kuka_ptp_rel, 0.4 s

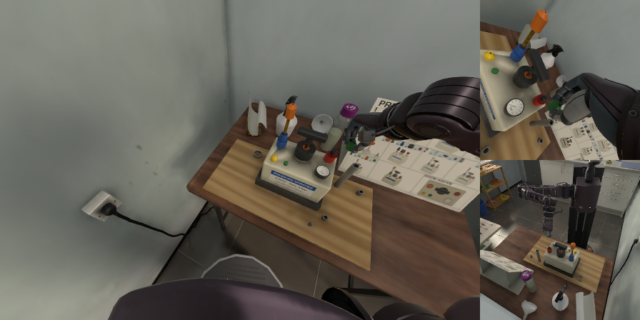R joints 114 73 -102 131 69 -76 51, 438 -243 289, 2 -14 -99, 99 13 0, 14, tips 13 24 104, 21 51 105, 6 50 106, -9 35 47, -18 35 43. Torso joints 640. Base. Camera 123 6 602, 59 8 -80, 12 -99 0

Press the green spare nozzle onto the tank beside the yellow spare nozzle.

PTP_REL {A1 11.47, A2 -20.98, A3 -13.06, A4 -1.01, A5 1.93, A6 3.76, A7 20.18}
GRIP(0.5)
SET_ring({ring_x 0.2, ring_y 0.8, ring_z -0.9})
